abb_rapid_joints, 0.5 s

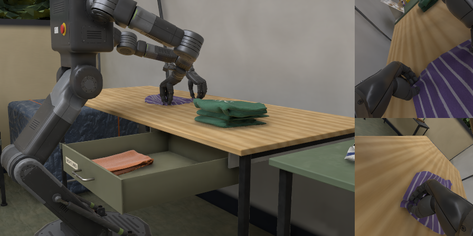R joints 64 19 -89 80 95 -51 -52, 413 38 795, 0 0 -100, -21 98 0, 9, tips 15 33 124, 21 57 126, 4 57 125, -12 54 122, -28 59 109. L joints 66 10 -69 28 100 -59 -74, 614 84 795, 3 0 -100, -23 97 0, 13, tips 15 -33 124, 21 -61 125, 4 -60 125, -13 -57 122, -28 -59 109. Torso joints 325. Base. Camera -574 -1598 1062, 53 83 -18, 84 -54 0
T_ROB_R: MoveAbsJ [64.2,19.4,-89.1,79.7,95.3,-51.5,-52.4], vmax, fine, tool0;
T_ROB_R: g_MoveTo 9.0;
T_ROB_R: Set_thumb [15.2,33.1,124.4];
T_ROB_R: Set_index [21.0,57.0,125.5];
T_ROB_R: Set_middle [4.1,57.2,125.3];
T_ROB_R: Set_ring [-12.3,54.3,122.1];
T_ROB_R: Set_little [-27.7,59.2,109.2];
T_ROB_L: MoveAbsJ [66.0,9.5,-68.7,28.5,99.7,-58.9,-74.0], vmax, fine, tool0;
T_ROB_L: g_MoveTo 12.8;
T_ROB_L: Set_thumb [15.2,-32.6,124.4];
T_ROB_L: Set_index [20.9,-61.1,125.1];
T_ROB_L: Set_middle [4.4,-59.8,125.0];
T_ROB_L: Set_ring [-12.5,-57.2,121.8];
T_ROB_L: Set_little [-27.5,-58.9,109.0];
Set_torso [324.7];
Set_base [0.0,0.0,0.0];

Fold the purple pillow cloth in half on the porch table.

T_ROB_R: MoveAbsJ [63.9,19.5,-89.1,79.4,95.4,-51.4,-52.8], vmax, fine, tool0;
T_ROB_R: g_MoveTo 0.0;
T_ROB_R: Set_thumb [15.2,40.8,124.5];
T_ROB_R: Set_index [21.1,46.8,124.5];
T_ROB_R: Set_middle [4.1,47.2,125.1];
T_ROB_R: Set_ring [-12.4,47.4,121.2];
T_ROB_R: Set_little [-27.5,49.4,109.3];
T_ROB_L: MoveAbsJ [65.8,9.2,-68.7,27.6,99.6,-58.9,-74.5], vmax, fine, tool0;
T_ROB_L: g_MoveTo 0.4;
T_ROB_L: Set_thumb [15.2,-40.9,124.6];
T_ROB_L: Set_index [20.9,-53.4,125.1];
T_ROB_L: Set_middle [4.4,-51.0,125.1];
T_ROB_L: Set_ring [-12.5,-48.1,121.9];
T_ROB_L: Set_little [-27.6,-49.6,109.1];
